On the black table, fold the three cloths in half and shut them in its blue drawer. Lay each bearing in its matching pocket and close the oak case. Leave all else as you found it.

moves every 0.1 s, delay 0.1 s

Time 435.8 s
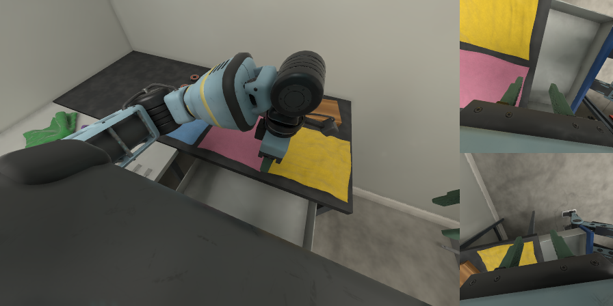C558 R607581259501600500460501408054e636536188 L525588298499600500460499408054e458564317 E523557

R499504507 L504503504e499494502
R497508514 L507506509e499487504
R495511519 L510508513e499484505
R495513522 L512510514e501485504
R495514525 L514511516e503486503
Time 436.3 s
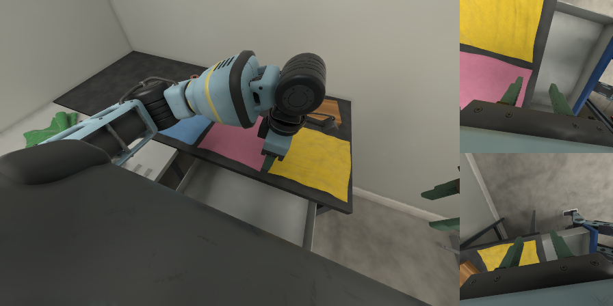C558 R606584264500600500460500408054e636536193 L528590301498600500460499408054e458559318 E523557

R494515528 L515512517500501499500e506488501
R493517530 L516512519e507493499
R493518531500501500500 L516513520
R493518532 L517514520
R493518532 L517514520
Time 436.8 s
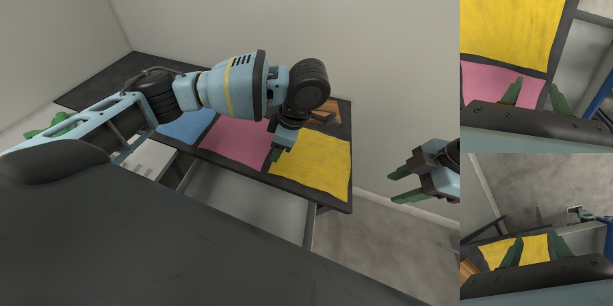C558 R603593280500600500460500408054e633539209 L536597311499600499460499409054e461555318 E523557

R494518531 L516514520
R494518530 L516514519
R494516529 L516513519
R494515528 L515511517501501499500
R494514525 L513510516
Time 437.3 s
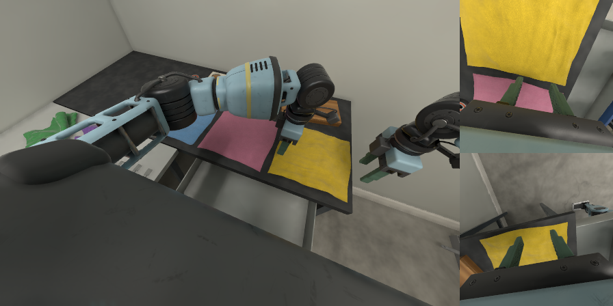C558 R600602297500600499459499409054e628544225 L545604322499600499460499409054e469556315 E523557

R495512522 L512510514
R496510518501501500500 L509508511
R497508514 L507506508
R499504508 L504503505
hold
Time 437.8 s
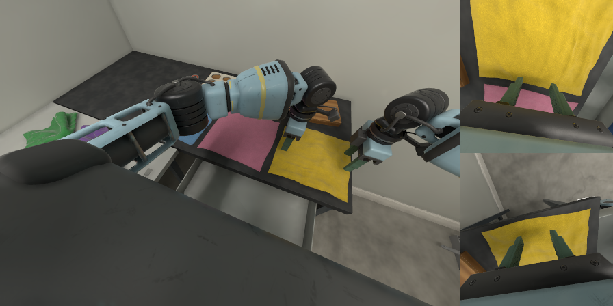C558 R597609308500600500459500409054e622547235 L551609329500600500459500409054e476556312 E523557

hold
hold
R500506499 L500506501
R500513498 L500513501
R500516497 L500516500
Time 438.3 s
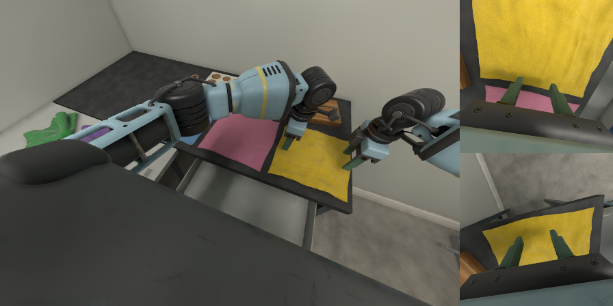C558 R597610309500600500459500409054e622548236 L551610329500600500459500409054e477557311 E523557

R500515498 L500515500
R500513499 L500513500
R499510500 L500510500
R499507500 L500506500
R500505500 L500506499
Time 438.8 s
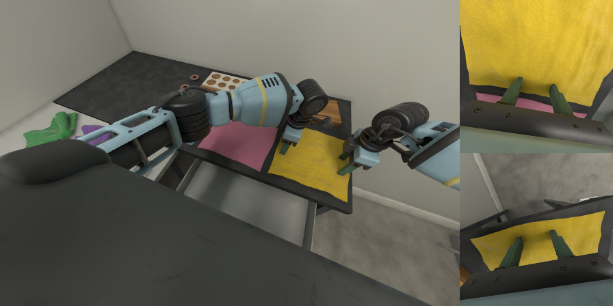C558 R597617308500600500459500409054e621551235 L551617329500600500459500409054e477560310 E523557

hold
hold
L500504499
R500503500499499501493 L500503499499500500494
L500502500
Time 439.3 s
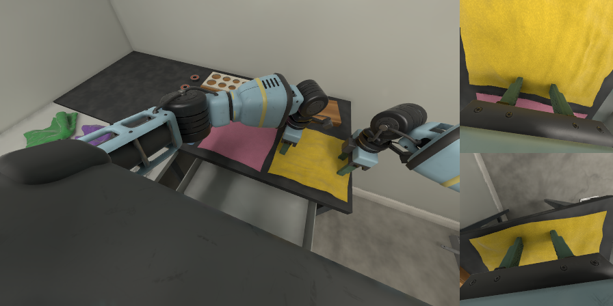C558 R597618308500600501459501409054e621552235 L552617330500600501459500409053e477561310 E523557

R500502499
R499502499499500500500
hold
R500502499499500500494 L500502499500500500494
hold
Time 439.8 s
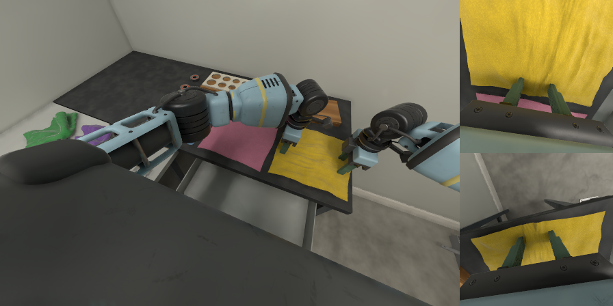C558 R597618308500600501459501409042e621552235 L552617330500600500459500409043e477561310 E523557

hold
hold
R499502499499500501495 L500502499499500500495
hold
hold
hold
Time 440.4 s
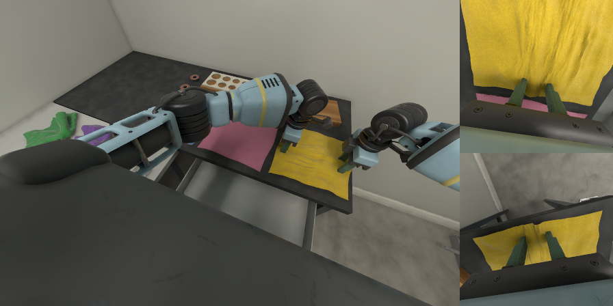C558 R597618308500600500459500409037e621552235 L552617329500600500459500409038e477561310 E523557

R500503499500500500494 L500502500500500500494
hold
hold
hold
R500502499499500500494 L499502499499500500494
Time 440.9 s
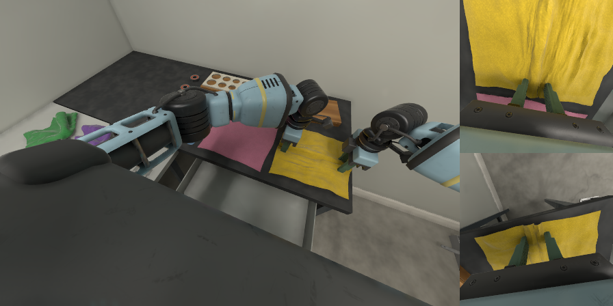C558 R597618308500600501459501409032e621552235 L552617330500600500459501409032e477561310 E523557

hold
hold
hold
R500502499499500500494 L500503499500500501494
hold
L499503499
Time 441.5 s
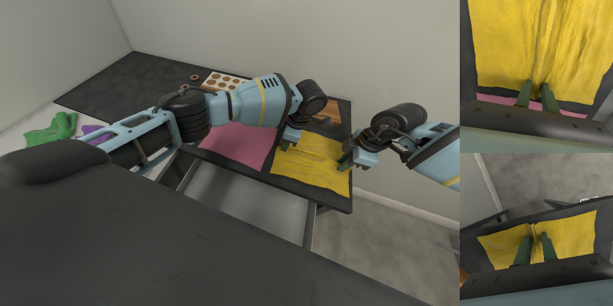C558 R597618308500600500459500409020e621552235 L552617330501600500459501409021e477561310 E523557

hold
R500503499500500501495 L499503499499500500495
hold
hold
hold
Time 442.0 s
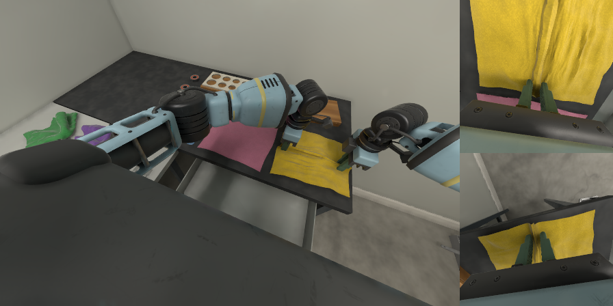C558 R597618308500600501459501409016e621552235 L552617330501600500459501409016e477561310 E523557

R500502499499500500494 L499503499500500501494
hold
hold
hold
R500503499500500500497 L499503499499500501497
hold
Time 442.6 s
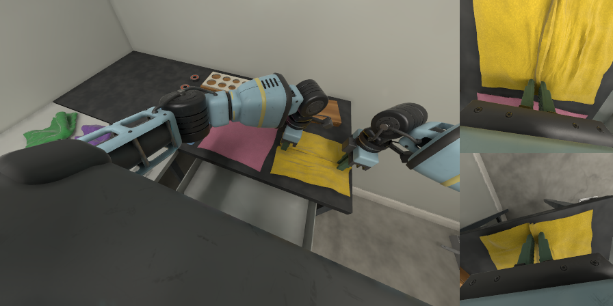C558 R597618308500600500459500409010e621552235 L552617330501600501459501409010e477561310 E523557

hold
hold
R500502499499500500495 L499502499499500500495
Re500497501
Le500497502
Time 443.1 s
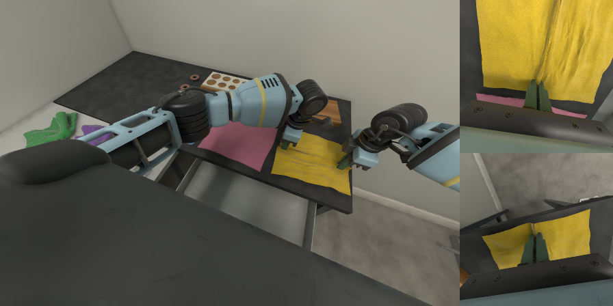C558 R597618308500600500459500409003e621552235 L552617329501600500459500409002e477561310 E523557

L499503500500500501500
hold
hold
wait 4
L499500499500500500510
L498497498500500500514
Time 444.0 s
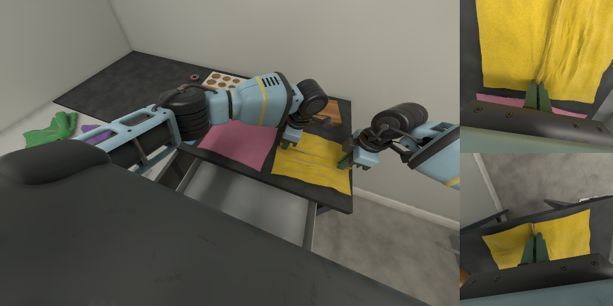C558 R597617308500600500459500409003e621551235 L552617329501600500459500409002e477559310 E523557

L498497497
L499498496501500500508
L498500495
L498500495501500500508
L498500496501500499500
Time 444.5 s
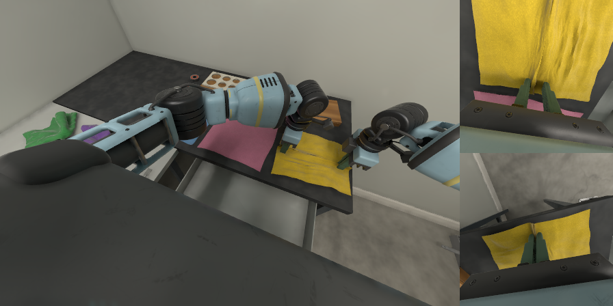C558 R597617308500600500459500409003e621550235 L550616327501600502459502409031e475560311 E523557

L499500497
L500502498
L501503499
L500505500
L500505500
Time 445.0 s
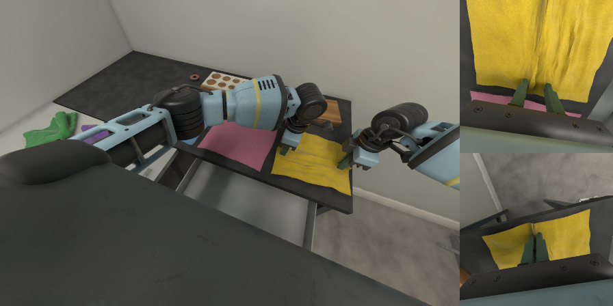C558 R597617308500600500459500409003e621550235 L550617326502600502459503409032e473561312 E523557

hold
hold
L500504501501500500494
L501504502501500500490
L501504504
L501504505500500500494
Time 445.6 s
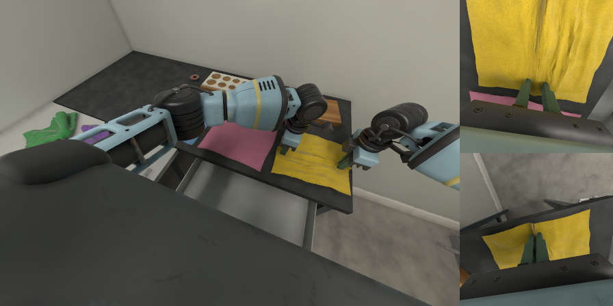C558 R597617308500600500459500409003e621551236 L550617326501600502459503409023e474561312 E523557

L501504506
L501504505501500500495
L501504505
L502504505501500499496
L502504506
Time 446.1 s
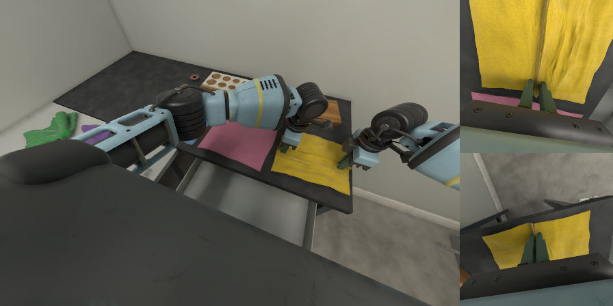C558 R597617308500600500459500409003e621551236 L551617327501600502459502409013e475560311 E523557

L501504505501499500497
L501504505
L501504505
L502504506
hold
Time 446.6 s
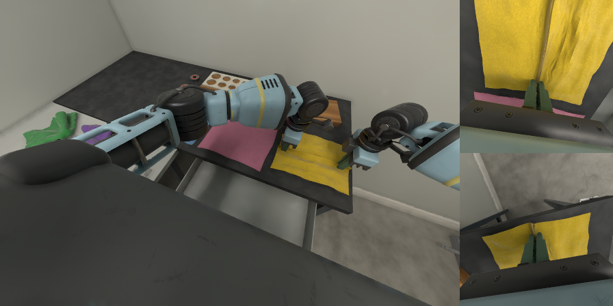C558 R597617308500600500459500409003e621551236 L551617328500600502459502409004e476560311 E523557

L501504504501500499500
hold
hold
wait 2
R500498500 L500500503
R500494500 L500496503
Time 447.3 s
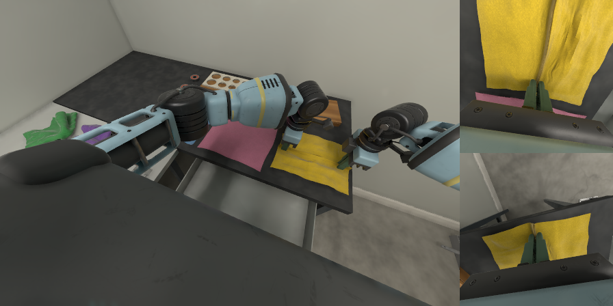C558 R597617308500600500459500409003e621551236 L552617329501600502459502409004e476560311 E523557

R500489501 L500490502500500500500
R500486500 L500486500
R500484500500499500500 L500485499
R500484500 L500484499499499500500
R500483500 L500482499
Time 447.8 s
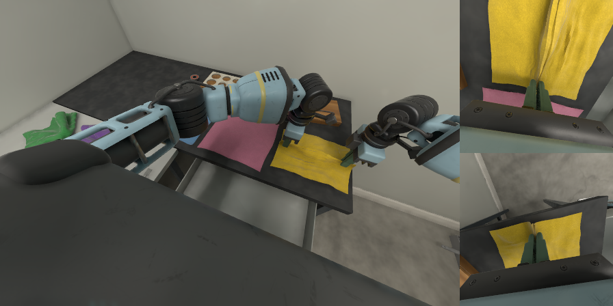C558 R597611308500600500460500409003e622548235 L551612329501600502459503409004e476558312 E523557

R500482500 L499482499
R500481500 L499482499
R500481499500499500500 L499481499499500501500
R500482500 L500481499
R500483500 L499483499499499501500
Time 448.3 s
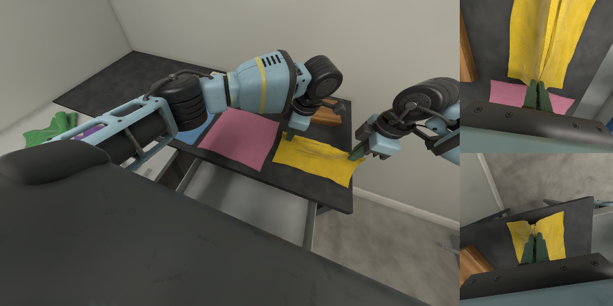C558 R597601307500600500460500408003e623544235 L551601329501600501460501408004e476553313 E523557

R499483500 L499484499
R499484500 L499484499e499489502
R500487500 L499486498
R499488500 L498488498
R497489497 L496490495
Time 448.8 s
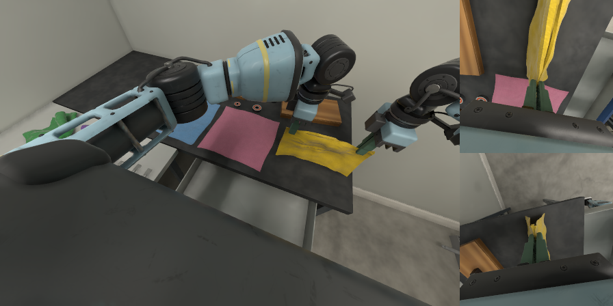C558 R597593307500600500461500408003e623540235 L551592328500600500461500408004e476548313 E523557

R494490493 L493490493
R490491488 L489490488
R486491484e504493493 L486491484
R483492480 L483492481
R481493479 L481493480e480496508
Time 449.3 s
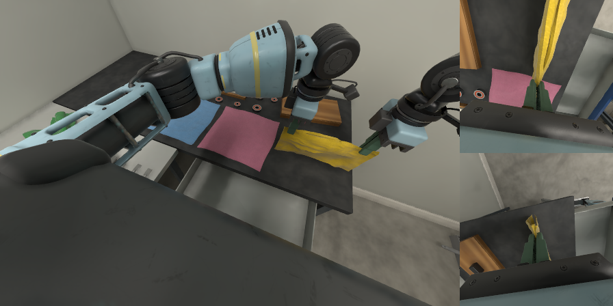C558 R592587303500600500461500408003e624537232 L546587322500600501461500408004e471547316 E523557

R481496479 L480496480499500500500e479492509
R481496480 L481496480e481494507
R481498480 L481498480
R481500481 L480500481
R479502480 L479502480e483494505
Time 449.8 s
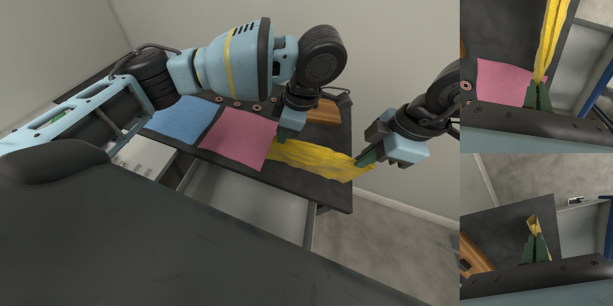C558 R582585292500600501461501408003e626536229 L535585312500600501461501408004e460546320 E523557

R478502479 L478502479e482491505
R477502479 L476501479e482496504
R476502479 L476502480e482501503
R477503480 L477502481e482502503
R478503481 L478502481
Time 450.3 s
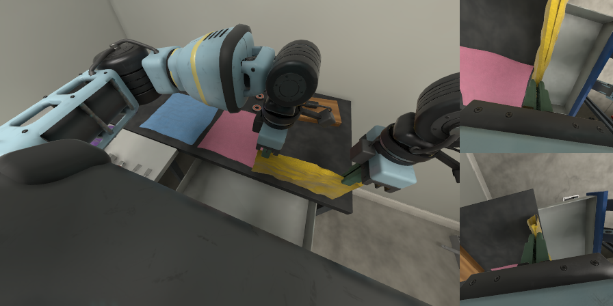C558 R569586280500600501461501408003e626537228 L523586300500600501461501408004e450544322 E523557

R480503482499500500500 L480502482
R482502484 L481502484
R485502487e496496506 L484502487
R489501490e496495505 L488502491
R494500495e498499503 L494501495
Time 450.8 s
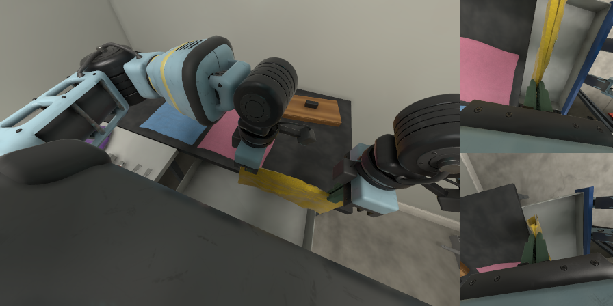C558 R558587271500600500461500408003e625537232 L512587291500600501461501408004e443545323 E523557

hold
hold
L500500500
hold
hold
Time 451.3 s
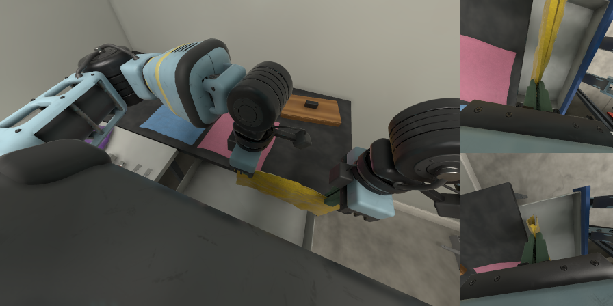C558 R557587270500600500461500408003e624536232 L511587290500600500461500408004e443546323 E523557

hold
hold
hold
hold
hold
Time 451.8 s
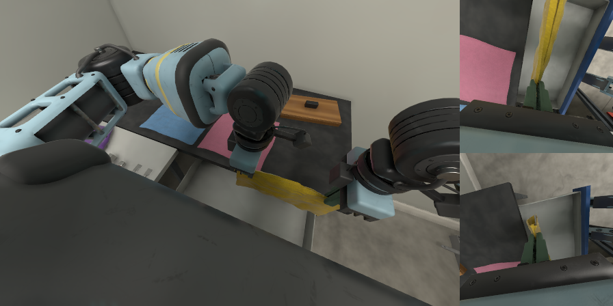C558 R557587270500600500461500408003e624536232 L511587290500600500461500408004e443546323 E523557

hold
hold
hold
hold
hold
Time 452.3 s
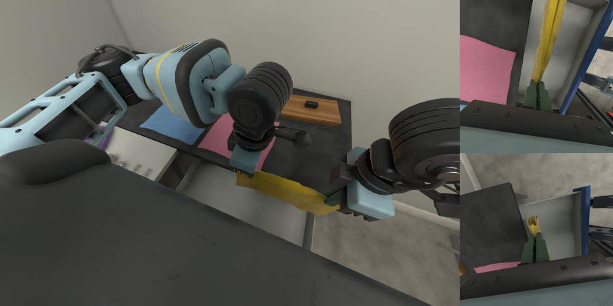C558 R557587270500600500461500408003e624536232 L511587290500600500461500408004e443546323 E523557

hold
hold
hold
R500506500 L500506501
R501512501 L500512501
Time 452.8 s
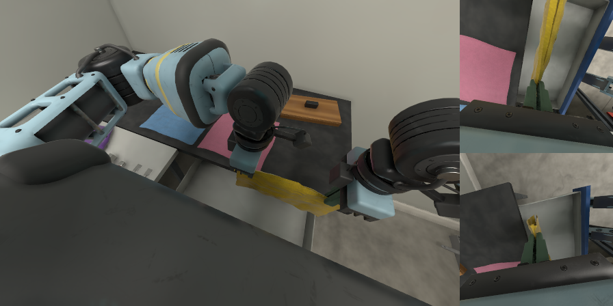C558 R557587270500600500461500408003e624536232 L511588290500600500461500408004e443546323 E523557

R501517501 L501516502
R501519502 L501518503
R501521502 L501522503
R501523503 L501523503
R502525503 L501524502
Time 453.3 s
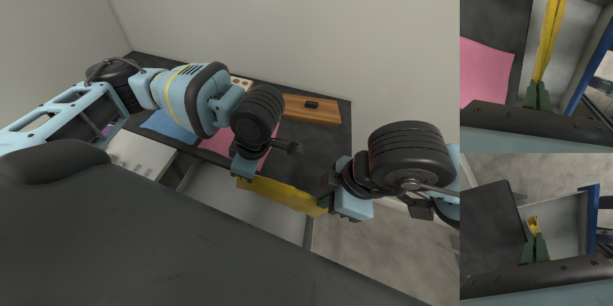C558 R557598271500600500460500408003e624542232 L511598291500600500461500408004e442551323 E523557

R502525503 L501525503
R501525503 L501526503
R501525502 L501525502
R501523502e499509500 L501523502
R501522502e498508501 L501521502
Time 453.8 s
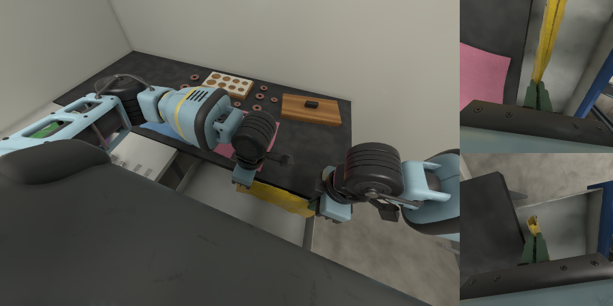C558 R558611273500600500461500408003e623549232 L512612293500600500461500408004e441559321 E523557

R501520502e498507501 L500519501
R500518500e499509499 L500518500
R500514498 L499515498
R498512495 L498512495
R497511492 L497510492
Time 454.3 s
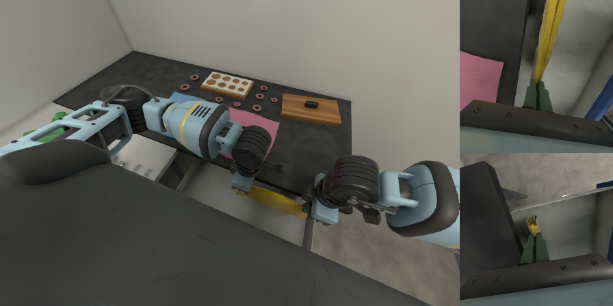C558 R558621273500600500461500408003e623554232 L512621293500600500461500408004e440564320 E523557

R496510489 L496510489e499504499
R495509487 L495510488e499504499
R495509487 L495509487
R495510488 L494510487
R495511488 L495511488
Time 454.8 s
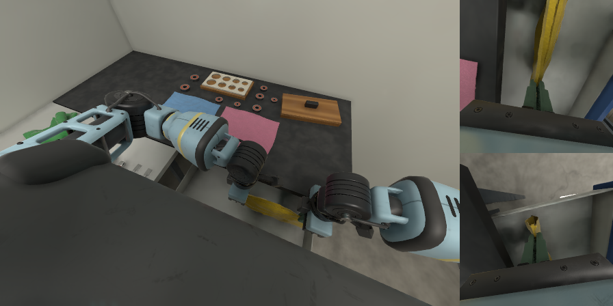C558 R556627267500600500461500408003e622558231 L509627287500600501461500408004e440567319 E523557

R495511487 L495511488
R495511487 L494511487499500500500
R495511487 L494511486
R494511486 L494511487
R494511486 L494511486
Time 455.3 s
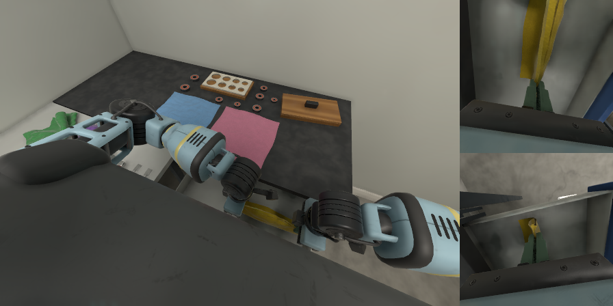C558 R553633260500600500460500408003e622562229 L506633280500600500461500408004e439572317 E523557

R495511487 L495510487
R495511488 L495510488
R496510488 L495510489
R496510489e498505500 L495510489
R496510490 L496510489
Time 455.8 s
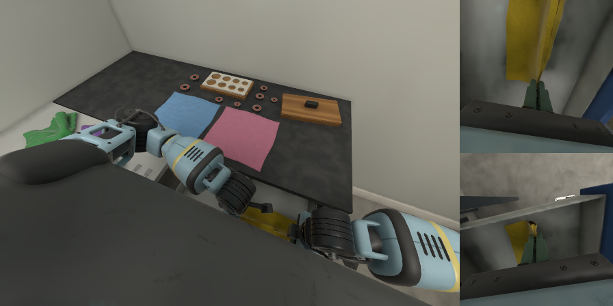C558 R550639253499600500460500408003e621567227 L504639273500600500461500408004e439577314 E523557

R496510490 L496510490
R496510489500499500500 L495510490
R496510490 L496509490
R496509492 L497509491e501504497
R497507493 L497508493e501502498
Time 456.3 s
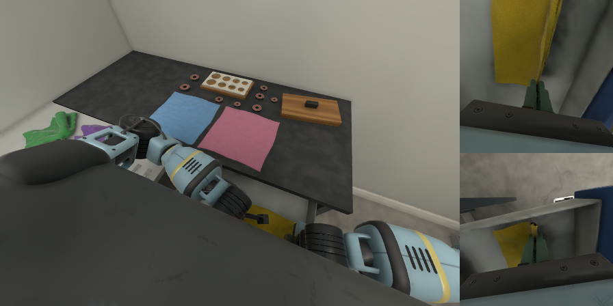C558 R547644248500600500461500408003e620571227 L501644268500600500461500408004e439581312 E523557

R498505495 L498505495
R499503497 L498503497
hold
hold
R500500500
R500500500500500500510 L500500501500500500506
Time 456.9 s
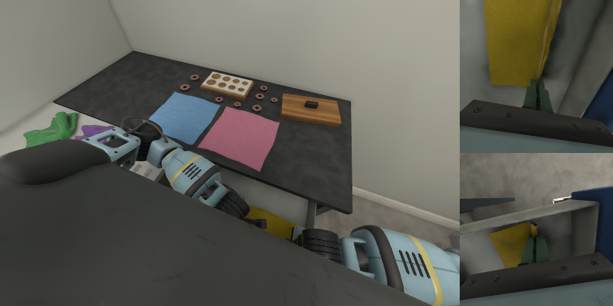C558 R547646246500600500461500408003e619573226 L500646266500600500461500408004e440582311 E523557

R500500500500500500507 L500500500
R500499499500500500517 L500499500500500500514
L500498499
R499498498500500500503 L499498498
R498497497 L498497496
